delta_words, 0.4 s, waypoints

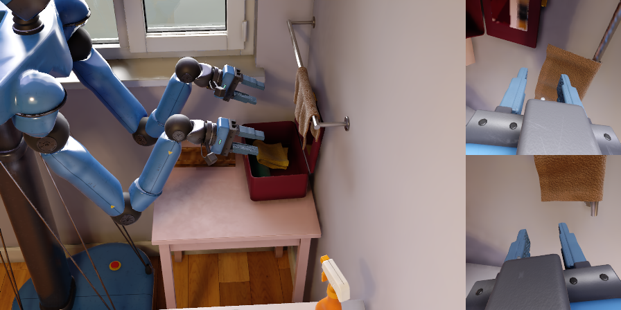R 66 1050 1254, 96 28 5, 28 -96 2, 45. L 71 1034 1474, 91 40 5, 40 -92 2, 47. Base. Camera 1468, 0 66 75, 100 0 0

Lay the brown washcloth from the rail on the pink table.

R right 82 up 78 away 39 tipaway 1 tipright 17 L right 75 up 92 near 24 tipaway 0 B500500500
